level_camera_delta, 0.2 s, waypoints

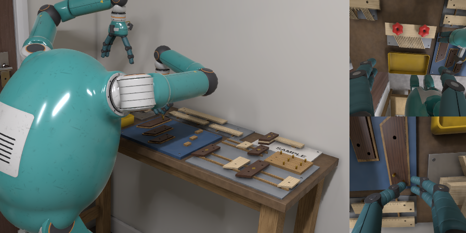R -23 605 1733, 1 100 -1, -78 1 63, 9, tips 0 -12 143, 12 14 147, -12 14 146. L -209 403 1789, 0 100 0, 79 0 -61, 126, tips 0 75 145, 12 -74 147, -12 -74 147. Base. Camera 640, 2 34 94, 100 -5 0

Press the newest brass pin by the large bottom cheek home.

R499512500500500501506t500494504i500500500m500499500 L501500501 B500500500
